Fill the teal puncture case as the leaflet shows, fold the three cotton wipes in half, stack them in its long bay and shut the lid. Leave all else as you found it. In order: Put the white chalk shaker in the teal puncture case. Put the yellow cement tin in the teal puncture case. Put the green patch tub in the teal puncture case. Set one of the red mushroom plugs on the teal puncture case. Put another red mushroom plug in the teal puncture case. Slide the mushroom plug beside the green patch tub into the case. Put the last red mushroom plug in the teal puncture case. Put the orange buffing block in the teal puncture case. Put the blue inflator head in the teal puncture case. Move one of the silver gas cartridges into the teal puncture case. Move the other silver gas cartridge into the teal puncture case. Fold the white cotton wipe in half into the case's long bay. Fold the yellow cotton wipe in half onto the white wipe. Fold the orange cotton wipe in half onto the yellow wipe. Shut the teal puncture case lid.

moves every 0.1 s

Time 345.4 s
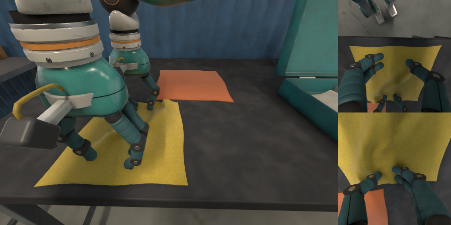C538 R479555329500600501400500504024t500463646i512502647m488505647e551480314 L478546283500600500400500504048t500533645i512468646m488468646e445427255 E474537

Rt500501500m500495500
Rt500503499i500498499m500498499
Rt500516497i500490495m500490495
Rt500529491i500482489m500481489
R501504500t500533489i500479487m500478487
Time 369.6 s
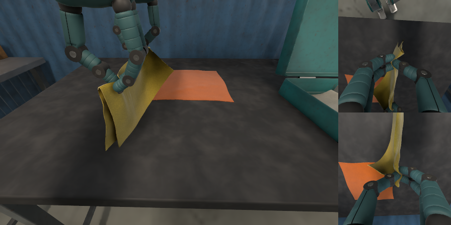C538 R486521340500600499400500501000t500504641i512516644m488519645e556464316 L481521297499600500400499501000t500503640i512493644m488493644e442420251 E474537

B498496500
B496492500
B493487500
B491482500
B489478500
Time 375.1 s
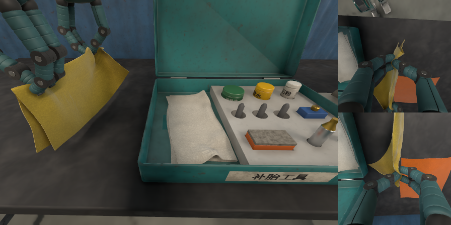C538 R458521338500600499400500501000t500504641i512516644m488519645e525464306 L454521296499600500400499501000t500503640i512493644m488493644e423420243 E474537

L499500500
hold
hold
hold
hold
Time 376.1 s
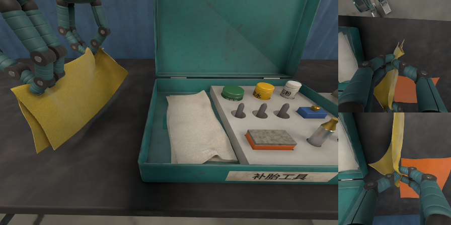C538 R458521338500600500400500501000t500504641i512516644m488519645e526464306 L453521296499600500400499501000t500503640i512493644m488493644e423420243 E474537

hold
hold
hold
hold
hold
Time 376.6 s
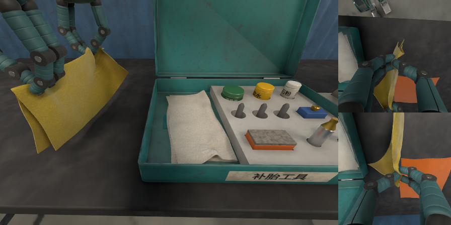C538 R458521338500600500400500501000t500504641i512516644m488519645e526464306 L453521296499600500400499501000t500503640i512493644m488493644e423420243 E474537

hold
hold
hold
hold
hold
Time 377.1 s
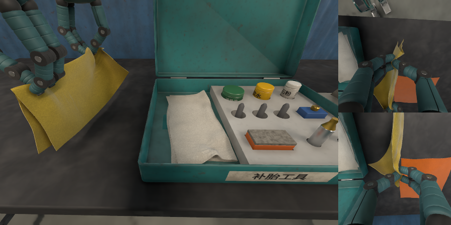C538 R458521338500600500400500501000t500504641i512516644m488519645e526464306 L453521296499600500400499501000t500503640i512493644m488493644e423420243 E474537

hold
hold
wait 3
R503504500500500502500 L503504500500500502500
R506509500500500504500 L506508500500500504500
R510514500500499506500 L510512500500499506500
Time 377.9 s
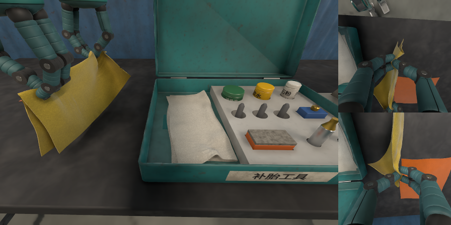C538 R460524338496600500400496501000t500504641i512516644m488519645e529466308 L455524296496600500400496501000t500503640i512493644m488493644e426420245 E474537

R511516500500499508500 L512515499500499508500
R512517499500500509500 L513516499500499508500
R513517499501500509500 L514516499501500508500
R514516499500499508500 L515516499501500508500
R515515500500500507500 L515515500500500507500
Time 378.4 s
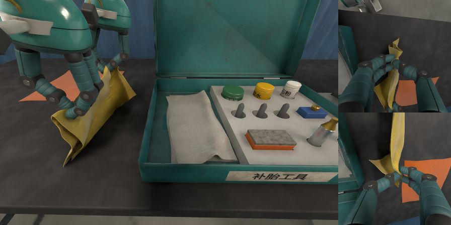C538 R466533337481598500402481500000t500504641i512516644m488519645e547474314 L462532295481598500402481500000t500503640i512493644m488493644e441422252 E474537

R516514500500500507500 L516513500500500507500
R517512500500500507500 L517512499500500507500
R519509500500500505500 L519509500
R519506500 L519506500500500502500
R519504500 L520504499
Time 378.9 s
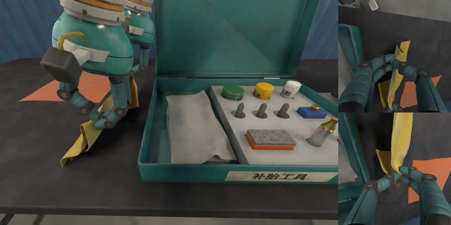C538 R476538337473596501404473500000t500504641i512516644m488519645e562479315 L472537295472596500404472500000t500503640i512493644m488493644e455426256 E474537

R520502500 L521502499
R521501500e521496500 L521501500
R522501500 L521501500
R522501500 L521501499
R521501500 L521501500
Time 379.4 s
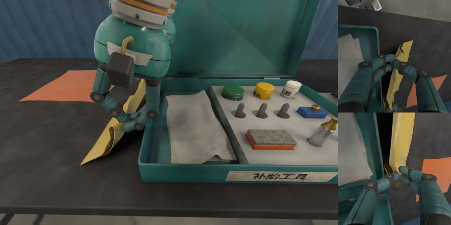C538 R488539337473596500404473500000t500504641i512516644m488519645e574478314 L483538295472596500404472500000t500503640i512493644m488493644e463428257 E474537

R521501500 L521501500
R521501500 L521501500
R521501500 L521501499
R521501500 L521501500
R521501500 L521500500
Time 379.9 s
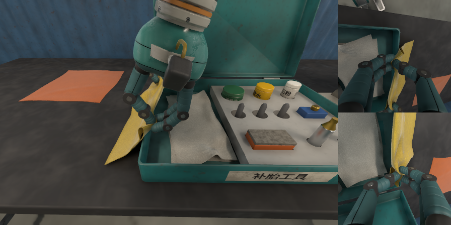C538 R499539337473596500404473500000t500504641i512516644m488519645e584478313 L495538295472596500404472500000t500503640i512493644m488493644e471431257 E474537

R520501500 L521501500
R515501500 L516501500
R510501500 L510501499
R505500500 L505500500
hold
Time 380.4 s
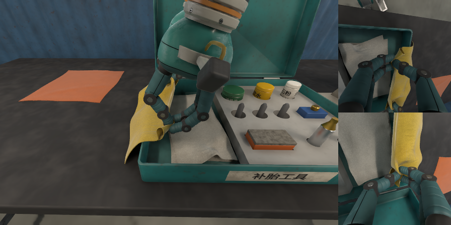C538 R505539337473596500404473500000t500504641i512516644m488518645e591477311 L501539295472596500404472500000t500503640i512493644m488493644e476434257 E474537

hold
hold
hold
hold
hold
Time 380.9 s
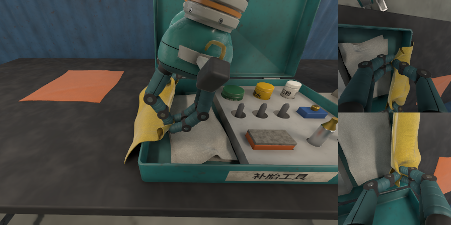C538 R505539337473596500404473500000t500504641i512516644m488518645e591477311 L501539295472596500404472500000t500503640i512493644m488493644e475434257 E474537

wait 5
R504500500 L503500500
R508501500 L508501500
R511501500 L512501500
R514501500 L515502499
R515502500 L516502499
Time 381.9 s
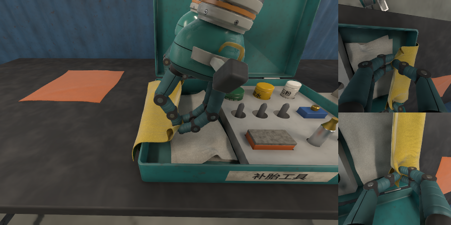C538 R510540337473596500404473500000t500504641i512516644m488518645e595476309 L506539295472596500404472500000t500503640i512493644m488493644e479435257 E474537

R515503500500500501500 L516503500
R515504500 L515504500
R515505500 L515504500
R514505500 L514505500
R515506500 L514506499500500499500
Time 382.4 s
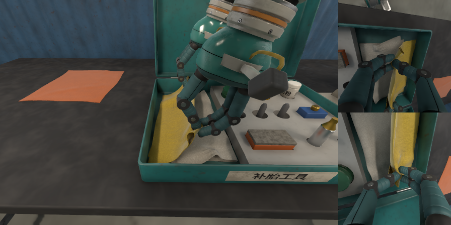C538 R518542337472596500404472500000t500504641i512516644m488518645e602476306 L514541295472596500404472500000t500503640i512493644m488493644e485440257 E474537

R514507500 L514507499
R514507500 L514507500
R514507501e508496496 L514507500
R513508500 L514508500
R510506500 L510507500
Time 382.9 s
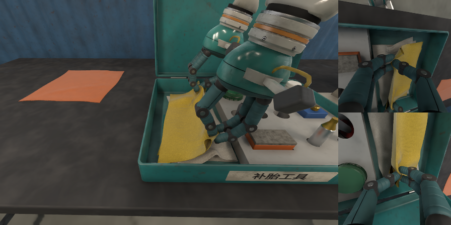C538 R525546337472596500404472500000t500504641i512516644m488518645e607474304 L522545295473596500404473500000t500503640i512493644m488493644e490446256 E474537

R507504500 L506504500
hold
L501500500
hold
hold
R497496500500500499500 L497496500500500499500
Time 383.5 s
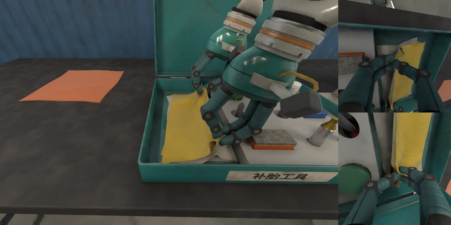C538 R527547337472596500404472500000t500504641i512516644m488518645e608474303 L523546295473596500404473500000t500503640i512493644m488493644e491448256 E474537

R494491500500500497500 L493490500500500498500
R490485500500500496500 L489485500499499497500
R487482499499500495500 L486482500499499496500
R486481499499500495500 L485481500500500496500
R485481500500500495500 L485481500500500495500
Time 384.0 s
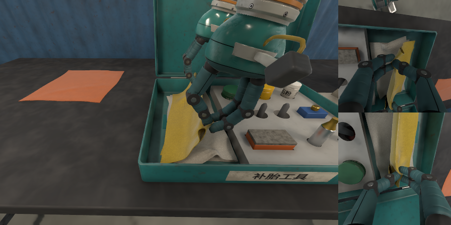C538 R521538337480598500402480500000t500504641i512516644m488518645e602472307 L517537295480598500402480500000t500503640i512493644m488493644e483438257 E474537

R485482500500500495500 L485482500499500495500
R484482500500500495500 L484481500499500495500
R485481500500500495500 L484481500500500495500
R486480500500500495500 L486480501500500495500
R488479500500500495500 L489479501500500495500
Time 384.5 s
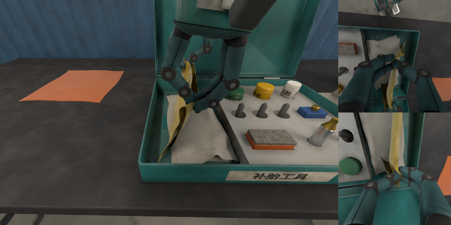C538 R513528337489599500401489500000t500504641i512516644m488518645e591469312 L509527295489599500401489500000t500503640i512493644m488493644e469428256 E474537

R491479500500500495500 L491479500500500495500
R497481500500500495500 L497480500499500496500
R503482500500500495500 L503481500499500496500
R510484499500500496500 L510484500500500496500
R516486500500500497500 L515486500500500496500
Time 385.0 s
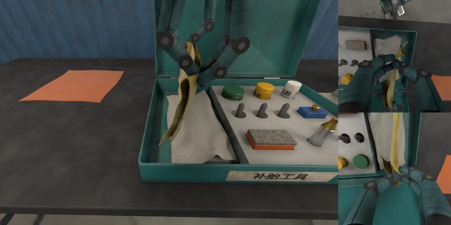C538 R515518337498600500400498500000t500504641i512516644m488518645e586464313 L511517295498600499400498500000t500503640i512493644m488493644e462422254 E474537

R520489500500500497500 L519489500
R521492500 L522493500500500499500
R523496500e518491493 L523496500500500499500
R524499500 L524498500
R523499500 L524500500
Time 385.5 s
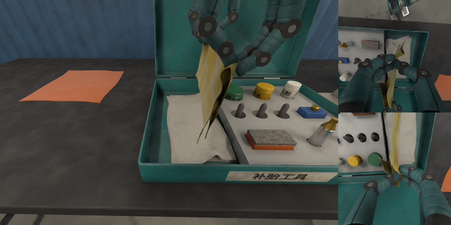C538 R527515337500600500400500500000t500504641i512516644m488518645e595460310 L523514295500600499400500500000t500503640i512493644m488493644e469423254 E474537

R524500500 L524500499
R524499500 L524499499
R523499500 L523500500
R517500500 L518500500
R511500500 L511500500
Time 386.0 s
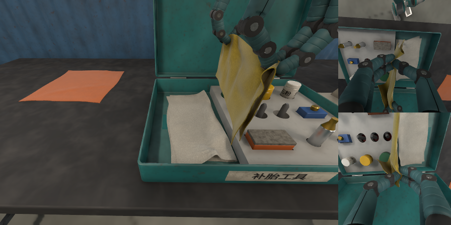C538 R538515337500600500400500500000t500504641i512516644m488518645e605458305 L534513295500600499400500500000t500503640i512493644m488493644e479427254 E474537

R506500500 L505500500
hold
hold
hold
hold
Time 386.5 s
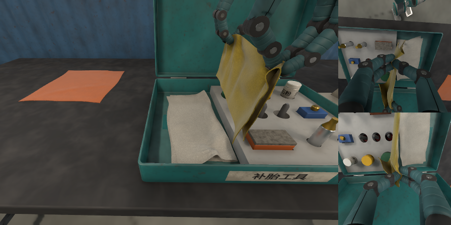C538 R539514337500600500400500500000t500504641i512516644m488518645e606458304 L535514295500600499400500500000t500503640i512493644m488493644e480427254 E474537

hold
R499499500
hold
hold
hold
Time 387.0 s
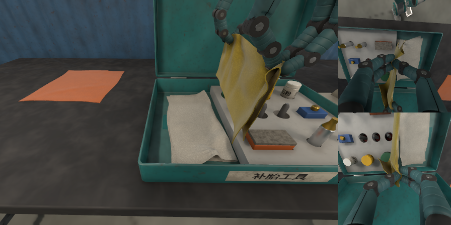C538 R539514337500600500400500500000t500504641i512516644m488518645e606457304 L535514295500600499400500500000t500503640i512493644m488493644e480427254 E474537

hold
hold
R505502500 L504502500
R509504500 L508504500
R513507500 L512507500
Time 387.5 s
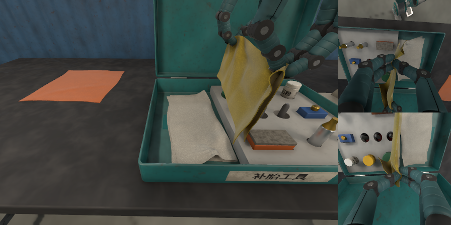C538 R541515337500600500400500500000t500504641i512516644m488518645e607457303 L537515295500600499400500500000t500503640i512493644m488493644e481428254 E474537

R513510500500499499500 L513510500501500499500
R508513500500499497500 L508513499501500497500
R501514500500500494500 L500514500500500495500
R494516500500500493500 L492515501500500493500
R488516500500500494500 L488515500500500493500
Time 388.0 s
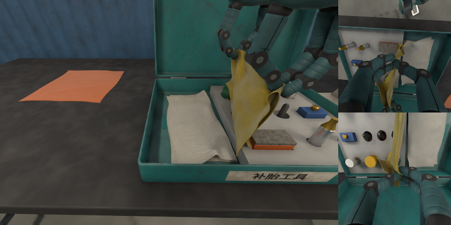C538 R543523337508600500400508499000t500504641i512516644m488518645e606460304 L538522295508600500400508500000t500503640i512493644m488493644e480432255 E474537

R485514500500500495500 L485514500500500494500
R484512501500500495500 L484512500500500496500
R483511500500500496500 L483511500500500496500
R483511500500500496500 L483511501500500496500
R482511500500500496500 L482511501500500497500
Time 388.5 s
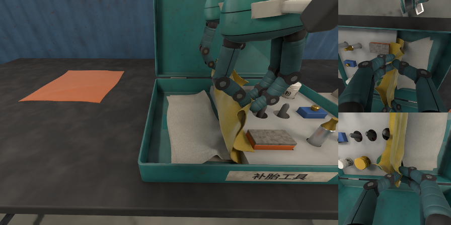C538 R534530337517599499401517499000t500504641i512516644m488518645e595466310 L529529295516599500401516500000t500503640i512493644m488493644e469433258 E474537

R482511500501500497500 L483511500500500497500
R483512500501500497500 L483511500500500496500
R483511500500500496500 L483511500500500496500
R483511500500500496500 L483511500500500496500
R483511500500500497500 L482511501500500497500
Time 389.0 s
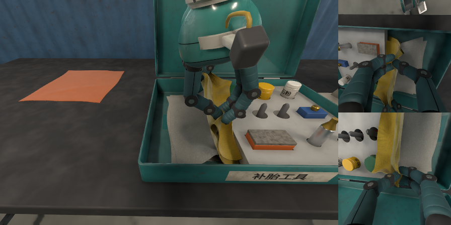C538 R525536337523597500403523500000t500504641i512516644m488518645e583470314 L520535295523597500403523500000t500503640i512493644m488493644e458435260 E474537

R483512500500500497500 L483512501500500497500
R483512500500500497500e477504504 L484512500500500497500
R484512500500500498500 L483512500500500498500
R484512500500500499500 L484512500t500481489
R484513500500500499500 L485513500500500499500
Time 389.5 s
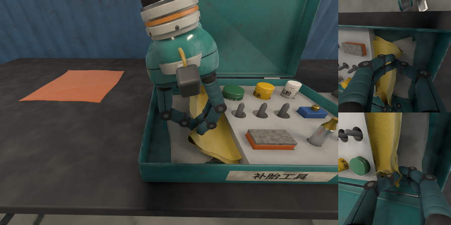C538 R516542337527596500404527499000t500504641i512516644m488518645e571474315 L511541295527596500404527500000t500503641i512493644m488493644e449438260 E474537

R485513500 L485513500i500518491
R488510500 L488510501
R493506500 L493506501i500519490m500519490
R497503500 L497503500t500481488
hold
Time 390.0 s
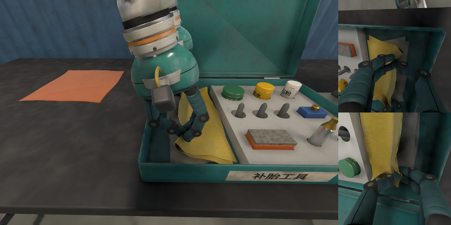C538 R511546337528596500404528500000t500504641i512516644m488518645e565477315 L507545295527596500404527500000t500503641i512493645m488493644e445441261 E474537

hold
hold
R498501500 L498501500
R495502500 L496502500
R494503500 L495503500500500499500
R494502501501501500500 L495503500
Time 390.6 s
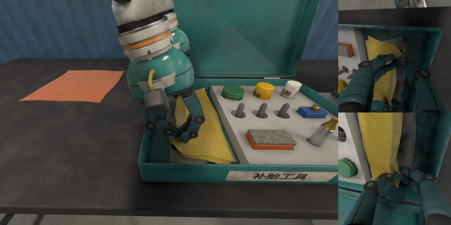C538 R510547337528596500404528500000t500504641i512516644m488518645e564477315 L505546295528596500404528500000t500503641i512493645m488493644e444442260 E474537

R497501501
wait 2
Rt500520486
Rt500512491i500487495m500483494 Lt500488493i500513494m500513494
Rt500493500i500496499m500492498 Lt500503501i500500499m500499499
Rt500477504i500503502m500500501 Lt500516505i500489502m500489502
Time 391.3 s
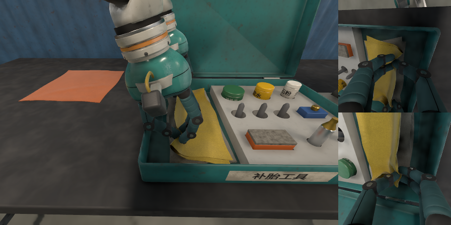C538 R509547337528596500404528501000t500500641i512514644m488516645e563478315 L505547295528596500404528500000t500504641i512492645m488492645e444442260 E474537

Rt500475504i500505502m500503501 Lt500519505i500487502m500487502
Rt500478504i500507503m500505502 Lt500517504i500487502m500488502
Rt500491501i500504501 Lt500507501i500494501m500494501
Rt500498500i500501500 Li500498500
hold
Rt500501500
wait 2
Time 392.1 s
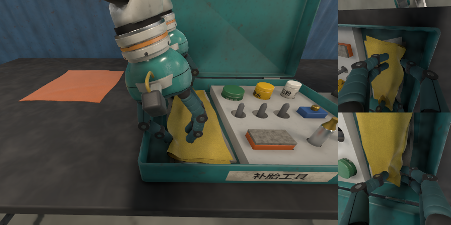C538 R509547337528596500404528501025t500478645i512520646m488520647e563478315 L505547295528596500404528500025t500522646i512480647m488480647e444442260 E474537

R497496500 L498496500500501501500
R495492500499500501500 L495492500
R492487499499499502500 L493487500500500502500
R492484499500499503500 L492484500499500503500
R493482500500500504500 L492481501500500505500
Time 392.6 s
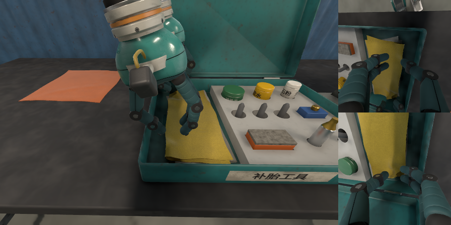C538 R506541337524597500403524500025t500478645i512520646m488520647e562475315 L501540295524597500403524500025t500522646i512480647m488480647e443438259 E474537

R494482500500500505500 L494481500500500506500
R496481500500500506500 L496481500500500506500
R497480500500500507500 L497481500500500506500
R497480500500500507500 L498481500500500506500
R498481500500500506500 L498482500500500506500
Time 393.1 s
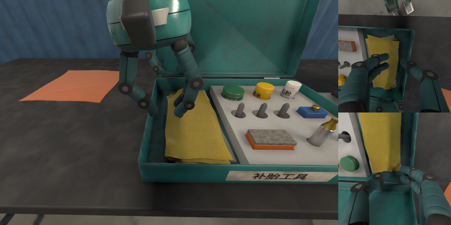C538 R503531337513599500401513500025t500478645i512520646m488520647e567471316 L499530295513599500401513501025t500522646i512480647m488480647e446428256 E474537

R498486500500500504500 L498485500500500505500
R499490500500500503500 L499490500500500504500
R499496500 L499496500
hold
R500500500 L500500500
hold
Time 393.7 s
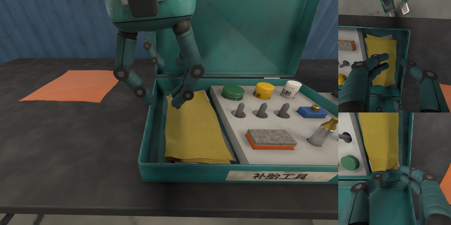C538 R503527337509600500400509500025t500478645i512520646m488520647e569470316 L499526295508600500400508500025t500522646i512480647m488480647e449424255 E474537

hold
B501502499
B502505496
B503509493
B504513491
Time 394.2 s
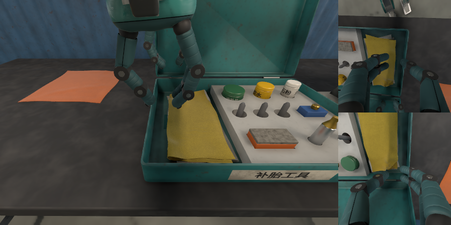C538 R503527337509600500400509500025t500478645i512520646m488520647e569469316 L499526295508600500400508501025t500522646i512480647m488480647e449424255 E474537

B505516488
R499500500 B506519486
B507523484
B509526481
B510528479
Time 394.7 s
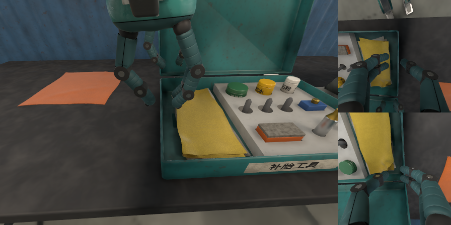C538 R503527337509600500400509500025t500478645i512520646m488520647e569470317 L499526295508600500400508501025t500522646i512480647m488480647e450424255 E474537

B510530478
B511532476
B512534474
B512536473
B512537473
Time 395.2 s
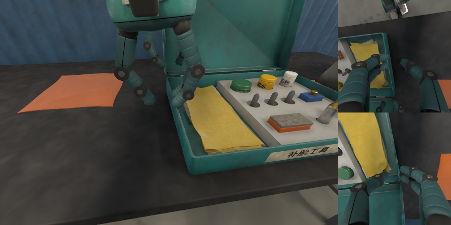C538 R502527337509600500400509500025t500478645i512520646m488520647e570469317 L499526295508600500400508501025t500522646i512480647m488480647e450424254 E474537

B513538472
B514538472
B513538472
B513538471
B513537472
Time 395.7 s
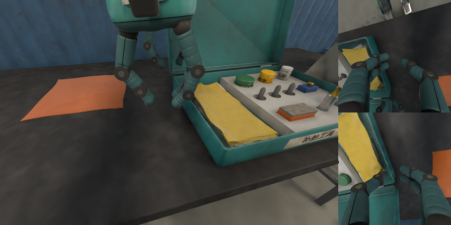C538 R503527337509600500400509500025t500478645i512520646m488520647e570470317 L499526295508600500400508501025t500522646i512480647m488480647e451424254 E474537

B512536473
B512535474
B512533475
B511531477
B510529479
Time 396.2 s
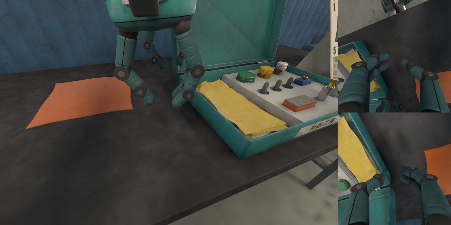C538 R503527337509600500400509500025t500478645i512520646m488520647e570470317 L499526295508600500400508501025t500522646i512480647m488480647e450424254 E474537

B508527481
B508524482
B507521484
B506517487
B504514490
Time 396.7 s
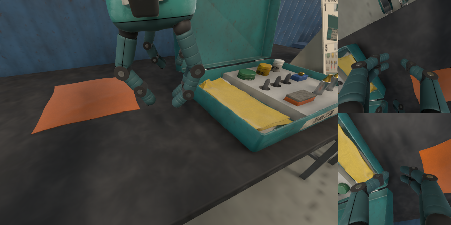C538 R503527337509600500400509500025t500478645i512520646m488520647e569469316 L499526295509600500400509501025t500522646i512480647m488480647e450424255 E474537

B503511492
B502507495
hold
hold
hold
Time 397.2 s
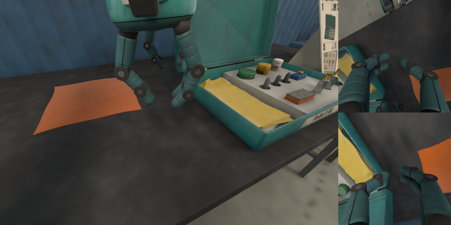C538 R502527337509600500400509500025t500478645i512520646m488520647e569470316 L499526295508600500400508501025t500522646i512480647m488480647e449424255 E474537

hold
hold
hold
hold
hold
R500508500499500500500e499512502 L500506500499500500500e499504504
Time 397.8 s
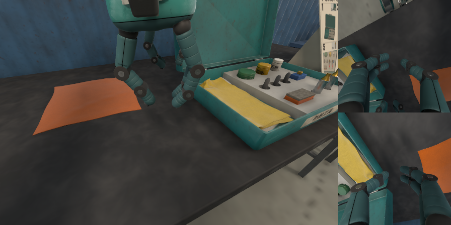C538 R502527337509600500400509500025t500478645i512520646m488520647e569470316 L499526295508600500400508501025t500522646i512480647m488480647e449424255 E474537

R500520499498500499500e499531507 L500517499498500499500e498511510
R501530499e500545511 L500526499498500499500e498516515
R500527500e501546512 L500526501e500515514
R500520501e501541511 L500521501e503511510
R500514501e500536509 L500517500e504508505
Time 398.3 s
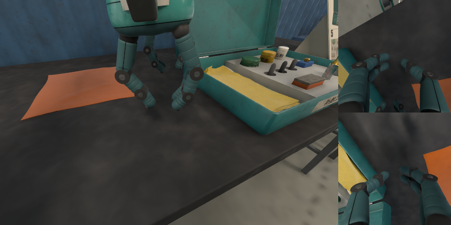C538 R502529337510599498401510499025t500478645i512520646m488520647e569479321 L499527295510600497400510500025t500522646i512480647m488480647e448420262 E474537

R500507501502500501500e500530508 L500510501502500501500e505505501
R499499501502500501500e499522507 L499502501502500501500e505499497
R500496501e498511503 L499498500
L500497501501500500500
hold
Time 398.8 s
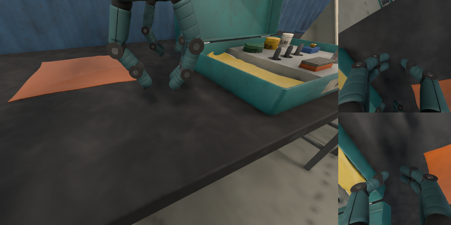C538 R502520339509600500400509500025t500478645i512520646m488520647e568479325 L498520297509600500400509501025t500522646i512480647m488480647e450411262 E474537

hold
R496501501500503500500t500498500i500502500m500502500 L491501503500503501500t500501500i500498500m500498500
R492500503500506501500t500490500i500511500m500511500e496494502 L482499506500506501500t500510500i500490500m500490500
R489499504501509502500t500488500i500513500m500513500e495489503 L472498509500510501500t500512500i500487500m500487500
R487499506501512502500t500490500e493487504 L465498511500512502500
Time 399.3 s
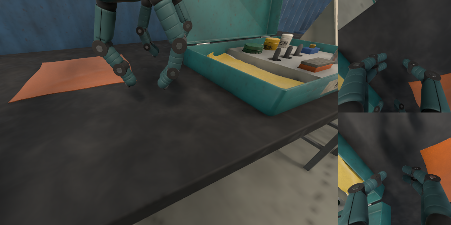C538 R499521340508600500401508508039t500471645i512527647m488528647e566477325 L491520299507600500401507509039t500529646i512473647m488473647e444413262 E474537

R486499506500512502500e491487504 L463498512501513502500i500494500m500494500
R486499506500512502500e491487503 L463499513501513502500
R486497506501513502500e491487502 L463497513501513502500
R486498506501513502500e490492501 L463498512500513502500
R486499506500512502500 L464498512500513502500
